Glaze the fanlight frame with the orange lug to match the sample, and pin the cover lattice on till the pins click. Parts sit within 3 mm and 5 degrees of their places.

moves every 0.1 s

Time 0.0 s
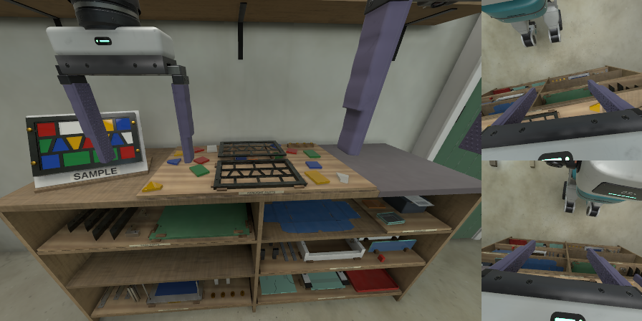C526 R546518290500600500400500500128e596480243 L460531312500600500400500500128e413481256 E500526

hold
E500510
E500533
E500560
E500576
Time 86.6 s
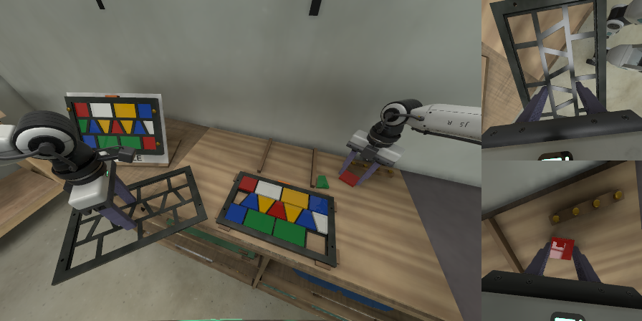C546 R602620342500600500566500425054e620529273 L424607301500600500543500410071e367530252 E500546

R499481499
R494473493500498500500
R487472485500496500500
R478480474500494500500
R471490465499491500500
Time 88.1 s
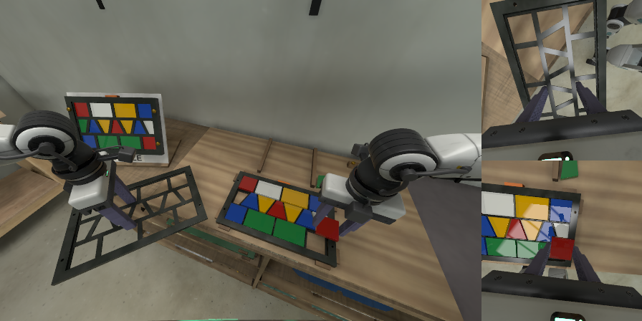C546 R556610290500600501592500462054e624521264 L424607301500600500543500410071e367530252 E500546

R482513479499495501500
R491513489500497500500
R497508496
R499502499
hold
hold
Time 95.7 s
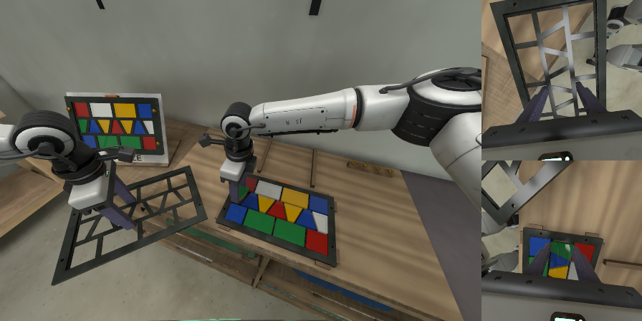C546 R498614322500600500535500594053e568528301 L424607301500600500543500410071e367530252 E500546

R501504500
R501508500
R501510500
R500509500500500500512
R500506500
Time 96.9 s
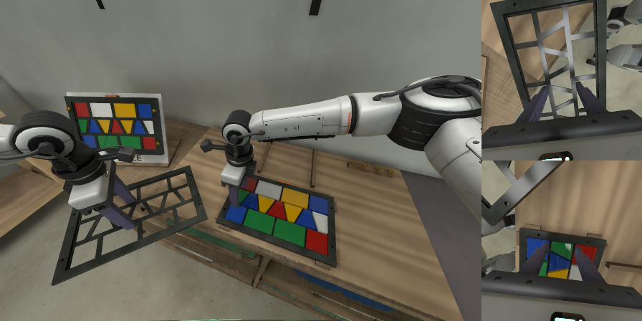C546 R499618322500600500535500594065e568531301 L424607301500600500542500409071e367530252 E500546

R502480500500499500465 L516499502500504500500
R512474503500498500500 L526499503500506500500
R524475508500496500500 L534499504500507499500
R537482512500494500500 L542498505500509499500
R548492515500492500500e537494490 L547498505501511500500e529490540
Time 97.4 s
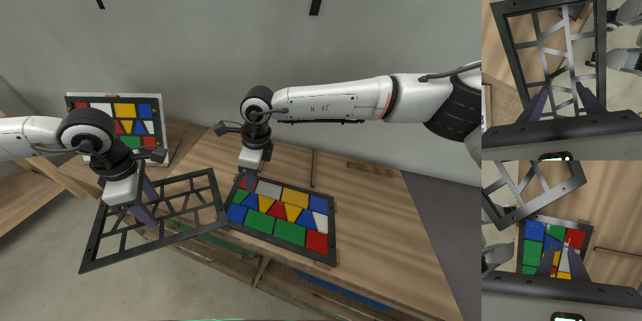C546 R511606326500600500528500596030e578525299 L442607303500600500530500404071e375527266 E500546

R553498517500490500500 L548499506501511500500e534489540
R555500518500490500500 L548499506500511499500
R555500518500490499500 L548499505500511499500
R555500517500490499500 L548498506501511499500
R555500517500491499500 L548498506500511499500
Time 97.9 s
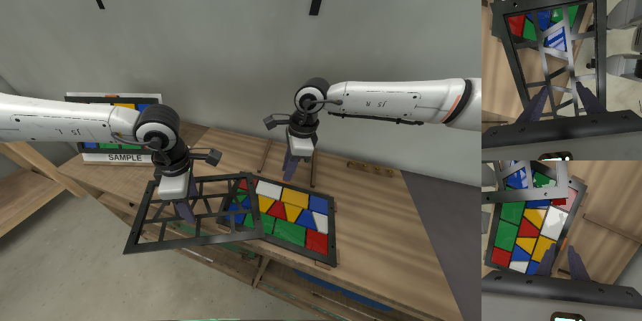C546 R541606335500600500509500600030e598526291 L468606306499600500509500400071e395524286 E500546

R556500518500491499500 L549499506500511499500
R555500518500490500500 L548499505500510499500e545499522
R555500518500490500500 L548499506501510499500e545498518
R555500518500490499500 L548499506501511499500e545501515
R555500517500490499500 L548499505500511499500e544504512
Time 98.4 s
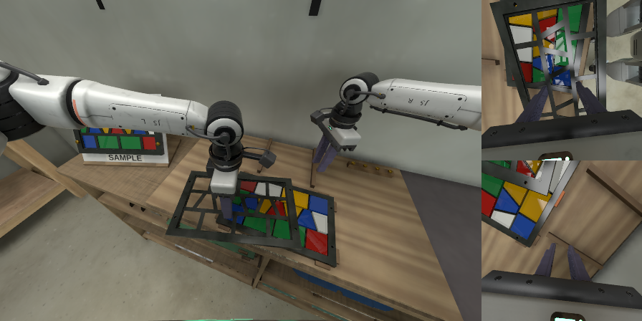C546 R571606345500600500490500600030e610529283 L495607309499600500488500401071e420524298 E500546

R555500518500490499500 L548498505500511499500e545504509
R555500518501490499500 L547499506501511499500e545505506
R554500517501490499500 L544502506501510499500e542505503
R552501517500491500500 L540506505501509499500
R547503516500492500500 L534511504501507499500
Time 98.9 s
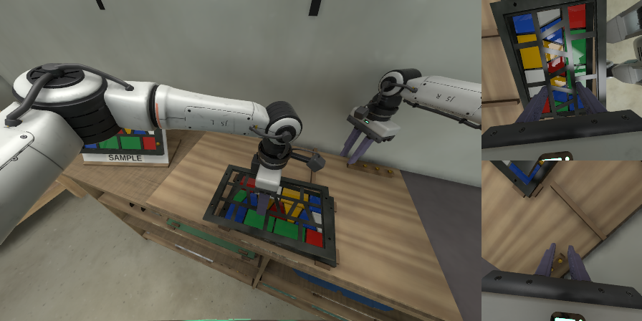C546 R601607355499600500473500596030e613531281 L519609311499600500469500405071e444527301 E500546

R541507514501492499500 L526515504500506499500
R528510510501494499500 L515515503
R515511506 L506512502501501499500
R506506503 L501507500
hold
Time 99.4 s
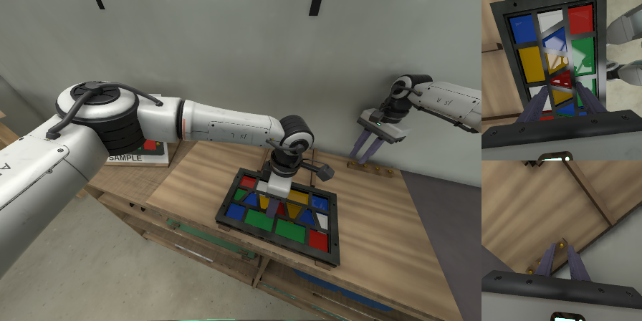C546 R612611358499600500467500594030e610535284 L525616312500600500465500406071e452532300 E500546

R500500500500499499500
hold
hold
R500506500 L500501500
R499511500 L500504500
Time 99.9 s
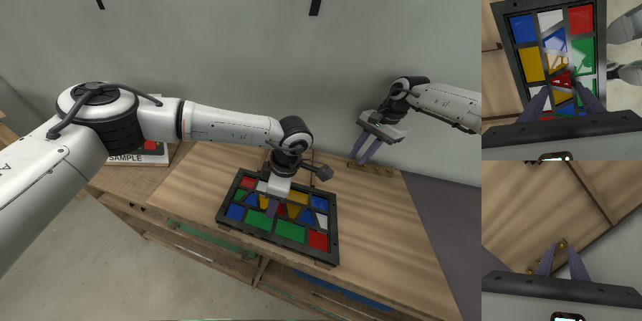C546 R612613358500600500466500594030e610536284 L525616312500600500466500406071e452532301 E500546

R499513500 L501506500
R499512500 L501506500500500501500
hold
R500502499 L500500500
hold
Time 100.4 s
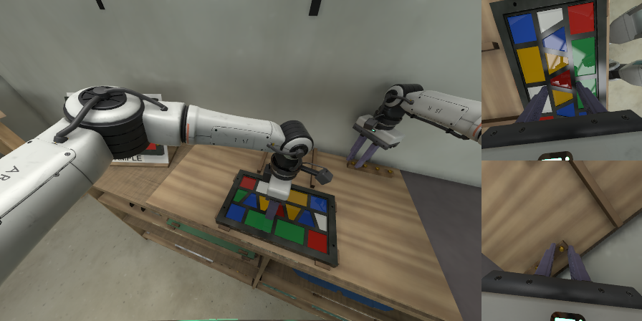C546 R611617358500600500466500594030e609538284 L525618312499600501465500406071e453534300 E500546

R500500500500500500470 L500500500500500500511
hold
hold
hold
hold
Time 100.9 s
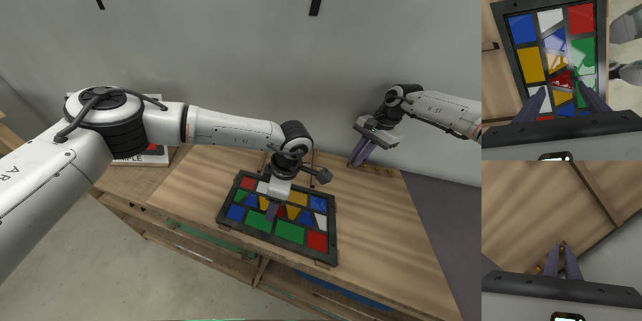C546 R611617358500600500466500594013e609538284 L525618312499600501465500406082e453534301 E500546

hold
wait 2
R500492500 L500490500
R500484500 L497480501500499500500
R500478499 L484475503500494500500
R498477496 L469476506500489500500
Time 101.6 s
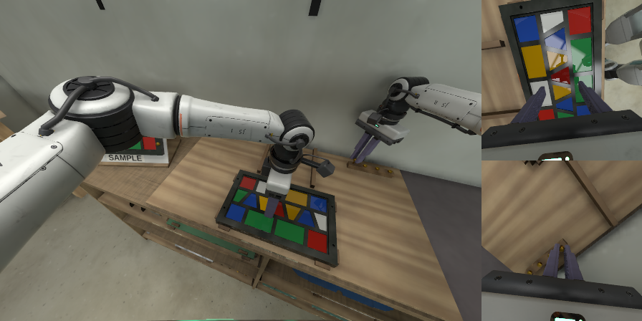C546 R611611358500600500466500594013e610535284 L522611313499600501469500405082e450530301 E500546

R489480483 L456483509500484500500
R479487468e527486471 L448489511499481500500
R472494456 L444493511499480500500
R468498451 L443494511500480500500
R466500449 L443494511500480500500
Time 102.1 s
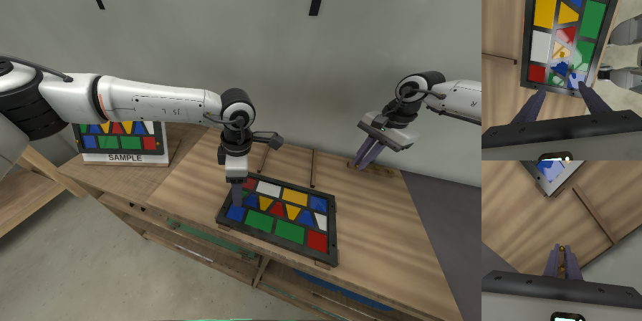C546 R600605341501600501466499594013e623530269 L494605319500600501503501400082e423525299 E500546

R466501448 L443494511499479501500e455493485
R466500448 L443495511499479501500e457493482
R466501448 L444494511500480500500
R466501449 L443494511500480500500
R466500449 L443494512500479501500
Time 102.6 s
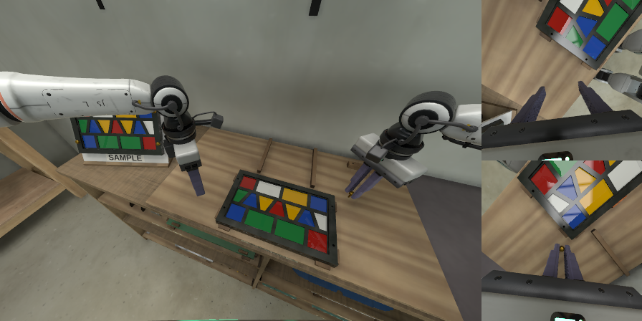C546 R582605313501600501466499594013e631531256 L463602325501600500541500409082e398523288 E500546

R467500449e504500490 L443494512500479501500
R468502449e502498494 L444495511500480501500
R469504453499501501500e500499499 L448495510500481500500
R473506459e499501503 L454495510500483500500
R481510471e497500506 L465496507500488501500
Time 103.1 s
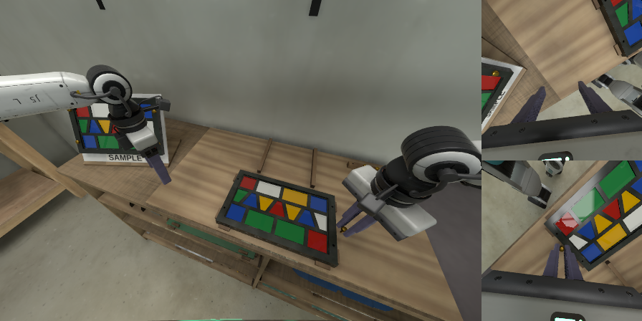C546 R565606287500600501467499594013e632531253 L434599331501600500572499430082e383524276 E500546

R489511483e498502505 L478498504500492501500
R495507493 L490499503
L497500501
R500501500
hold
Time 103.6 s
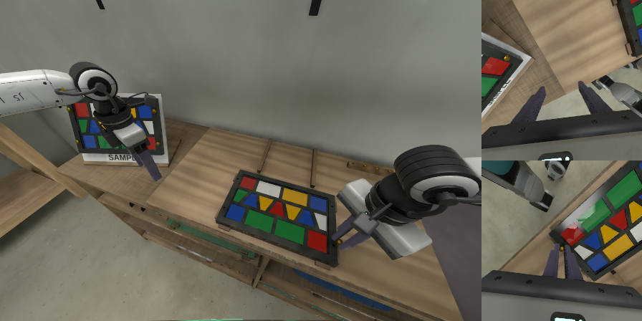C546 R562609283500600500467500594013e631531255 L428598332500600500576500435082e381524274 E500546

hold
R499503500
R499506500
R499508500
R499508500
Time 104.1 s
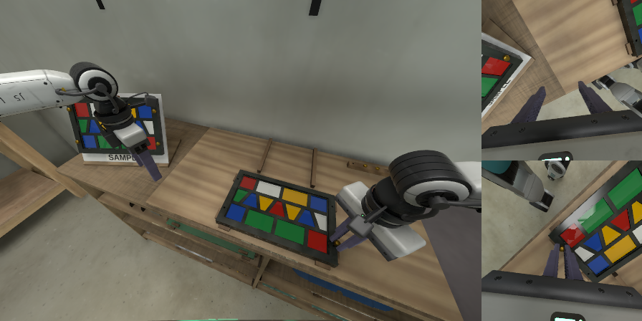C546 R562612283500600500467500594013e631532256 L428598332500600500576500435082e381524274 E500546

R500509500
R500509500
R500510500
R500510500
R501511500
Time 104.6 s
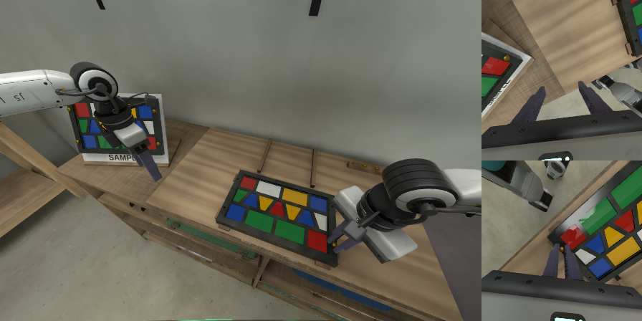C546 R562616283500600501466499594013e631533257 L428598332500600500576500435082e381524274 E500546

R501513500
hold
L500500501
R501506501
R501504501
R501503501
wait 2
R501502501
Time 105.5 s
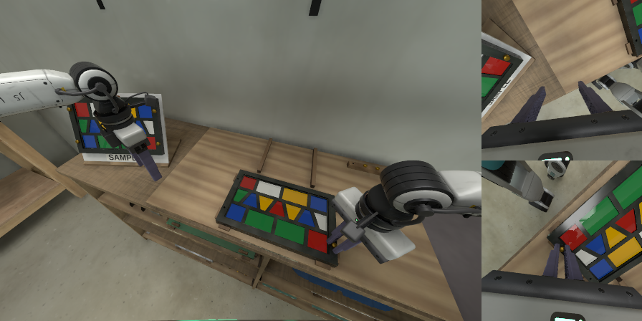C546 R562617283500600500466500594013e631534257 L428598332500600500576500435082e381524274 E500546

R501502501500500500512
hold
R501501501
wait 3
R500500500
R500492500
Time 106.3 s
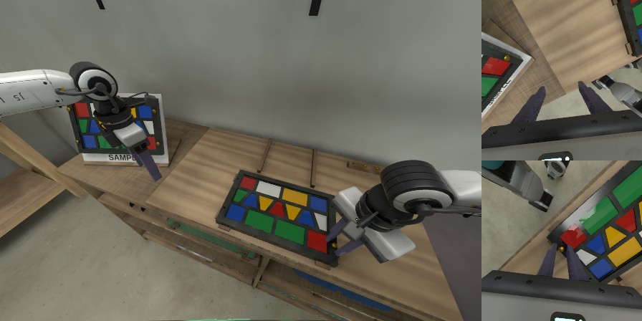C546 R562617283500600500466500594025e631534257 L428598332500600500576500435082e381524274 E500546

R502482501500500500506
R510477511
R519479523
R527487534
R533494540
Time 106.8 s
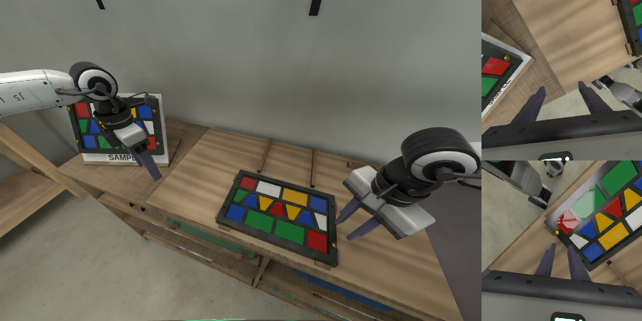C546 R569607292499600500466500594031e632532252 L428598332500600500576500435082e381524274 E500546

R535498542e500498499
R536500543e498496504
R536500544501500499500
R537500544
R537500544
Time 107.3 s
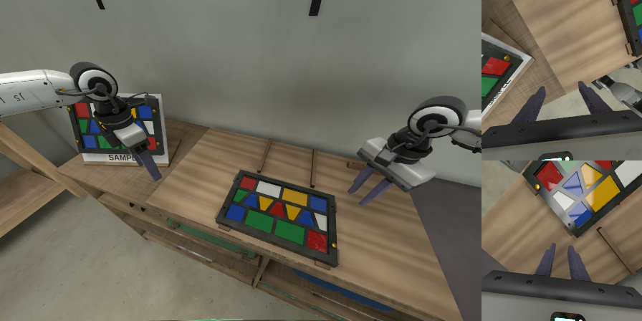C546 R589606316499600499466500594031e631531254 L428598332500600500576500435082e381524274 E500546

R536501544
R536501544
R536500544
R535500544e483497528
R535502543
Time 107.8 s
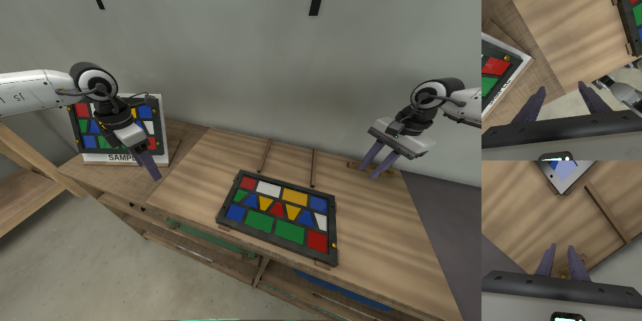C546 R609606339499600499466500594031e625531267 L428598332500600500576500435082e381524274 E500546

R532504539
R527508533
R518511524
R510512514
R505508506
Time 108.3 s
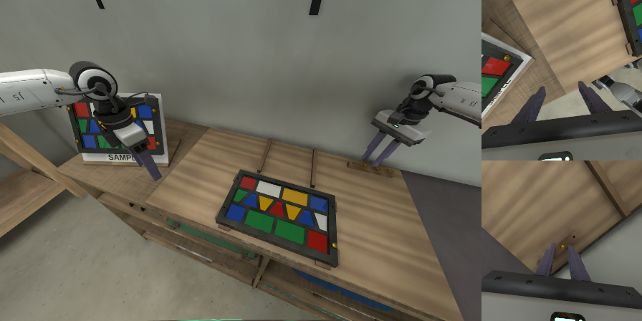C546 R621610354499600500466500594031e614534280 L428598332500600500576500435082e381524274 E500546

R501503502
hold
hold
R500506501
R500511501
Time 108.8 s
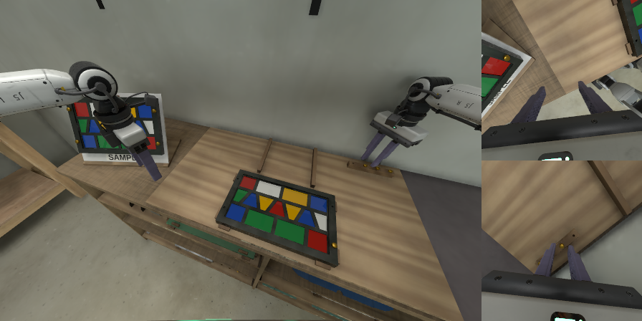C546 R621612355500600500466500594031e614535280 L428598332500600500576500435082e381524274 E500546

R500513501
R500512500
R500507500
hold
hold
R500500500500500500470
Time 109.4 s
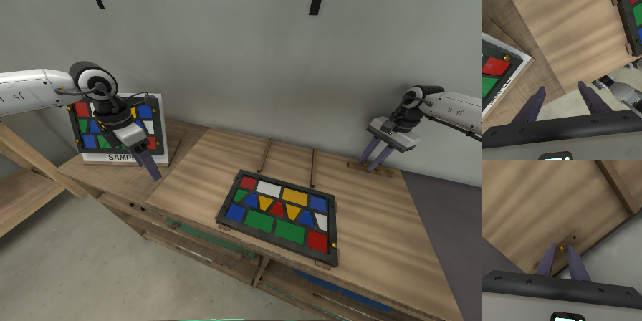C546 R621617355500600500466500594031e613537281 L428598332500600500576500435082e381524274 E500546

hold
hold
hold
hold
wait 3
R500493500
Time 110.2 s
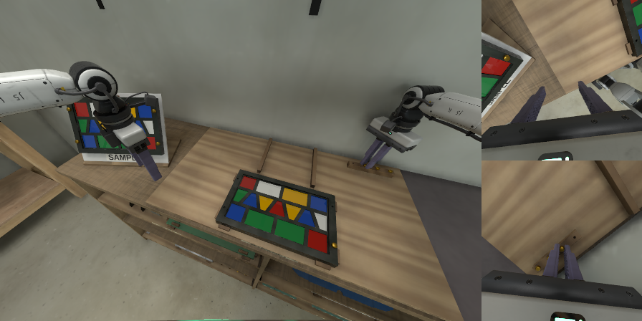C546 R621617355500600500466500594013e613537281 L428598332500600500576500435082e381524274 E500546

R500485500
R500479500
R496477499
R481481497
R465487495
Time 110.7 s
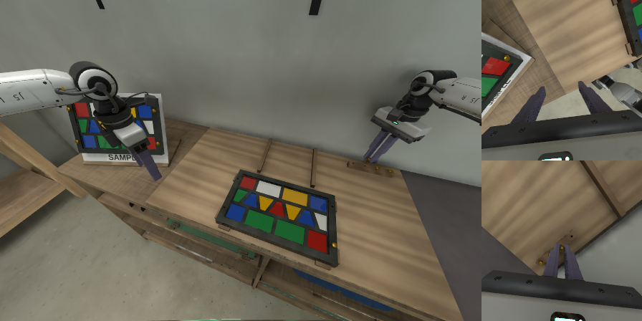C546 R618607354500600501466500594013e615532279 L428598332500600500576500435082e381524274 E500546

R452493494
R445498493e498491501
R442500493
R442500492
R442500492
